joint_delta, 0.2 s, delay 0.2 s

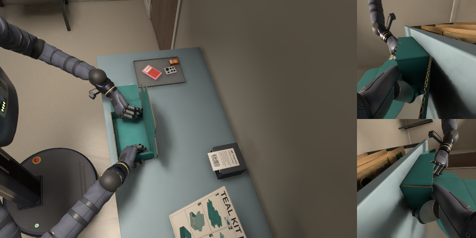R joints 13 46 -40 109 56 -32 -70, 504 -150 880, 69 3 -72, 0 100 5, 8, tips 14 37 123, 21 60 124, 4 61 124, -12 63 121, -28 62 109. L joints 13 32 -40 106 50 -30 -84, 521 55 894, 82 -15 -55, 14 99 -6, 0, tips 16 -39 124, 21 -52 125, 4 -51 124, -13 -50 121, -27 -50 109. Torso joints 779. Camera 429 -511 1873, 24 45 -86, 96 -25 14

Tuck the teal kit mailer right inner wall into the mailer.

R488492492481487529478504t502499498i500503500m500503500r500501500l500505500 L505499496496505502495500t501474489i499519490m500506496r500502499l500500500 T499
